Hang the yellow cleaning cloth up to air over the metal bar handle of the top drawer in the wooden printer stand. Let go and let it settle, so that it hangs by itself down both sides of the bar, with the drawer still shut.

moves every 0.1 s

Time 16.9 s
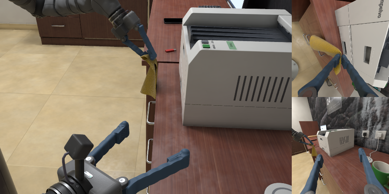C533 R505586346566507575575490435124e380585283 L507607475563573476564433463002e395574533

hold
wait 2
L499500498502502499500
L498499497504504498500
L496498495507507497500
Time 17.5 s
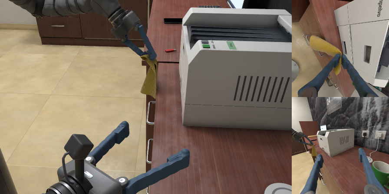C533 R505586346566507575575490435124e380585283 L507606475564573476563433461002e395574533

L494497493509510496500
L493497491511513496500
L492496489513515495500
L493496489514516495500
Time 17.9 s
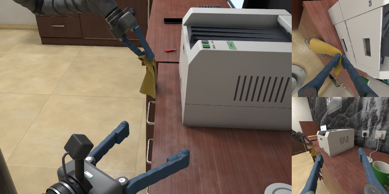C533 R505586346566507575575490435124e380585283 L505605472564573476553435445002e395572535

L494496489514517495500
L497498489514517495500
L500499489514517495500
L503500489514516495500
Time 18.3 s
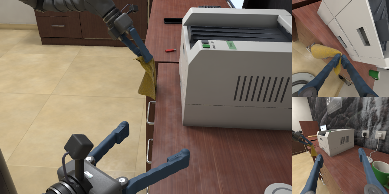C533 R505586346566507575575490435124e380585283 L503605469564573476540442429002e397569536

L506501489514516495500
L507502490512515496500
L508502491511513496500
L507503493508510497500
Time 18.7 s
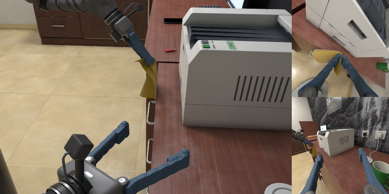C533 R505586346566507575575490435124e380585283 L505605465564573476521454414002e402568536

L505502495506507497500
hold
hold
hold
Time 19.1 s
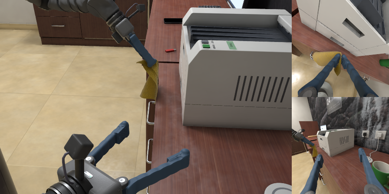C533 R505586346566507575575490435124e380585283 L507605464564573476515458411002e403568535

hold
hold
hold
hold
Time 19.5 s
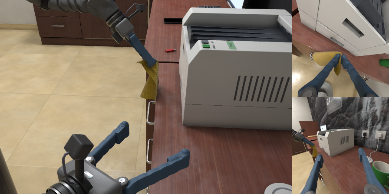C533 R505586346566507575575490435124e380585283 L507605464564573476514458411002e403568535

hold
hold
hold
hold
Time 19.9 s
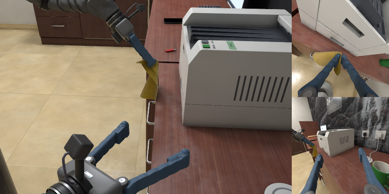C533 R505586346566507575575490435124e380585283 L507605464564573476514458411002e403568535

hold
hold
hold
hold
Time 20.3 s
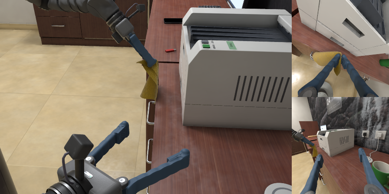C533 R505586346566507575575490435124e380585283 L507605464564573476514458411002e403568535

hold
hold
hold
hold
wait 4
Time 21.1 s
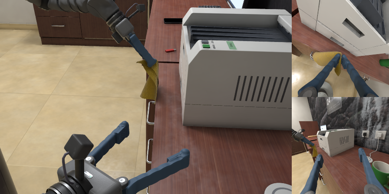C533 R505586346566507575575490435124e380585283 L507605464564573476514458411002e403568535

hold
hold
hold
hold
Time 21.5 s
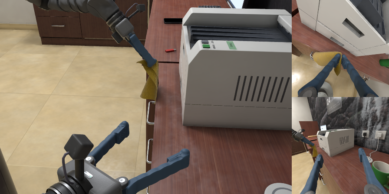C533 R505586346566507575575490435124e380585283 L507605464564573476514458411002e403568535

hold
hold
hold
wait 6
L492500499501501500500
